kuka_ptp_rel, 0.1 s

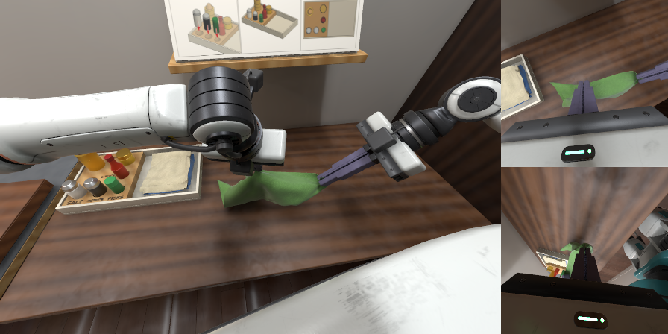R joints 89 102 -89 130 117 -63 118, 337 -281 956, 22 57 -80, -97 17 -15, 2. L joints 93 4 -85 108 -113 82 77, 411 -132 983, 40 -32 -86, -49 -87 9, 2. Torso joints 337. Base. Head -19 49. Camera 144 -25 1304, 62 -21 -75, -32 -95 0

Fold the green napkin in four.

R: PTP_REL {A1 2.66, A2 0.41, A3 0.19, A4 -0.38, A5 1.87, A6 -1.19, A7 -0.42}
R: GRIP(0.0)
L: PTP_REL {A1 0.39, A2 1.90, A3 1.80, A4 2.06, A5 0.64, A6 -0.33, A7 0.33}
L: GRIP(0.9)
SET_torso({t1 1.1})
